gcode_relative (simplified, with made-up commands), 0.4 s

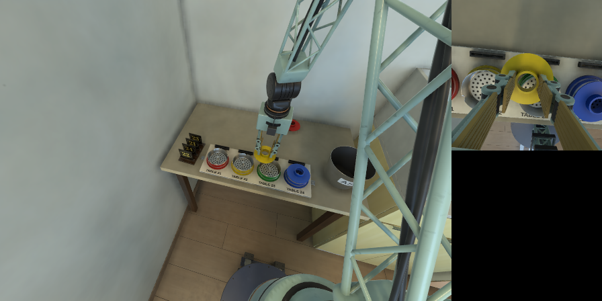R 596 183 106, 1 -2 -100, -3 -100 2, 43. Base. Camera 53 229 758, 60 16 -79, 26 -97 0

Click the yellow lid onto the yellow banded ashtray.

G91 G1 X-41.4 Y79.5 Z-2.8 A0.1 B0.0 C1.6 S37.2
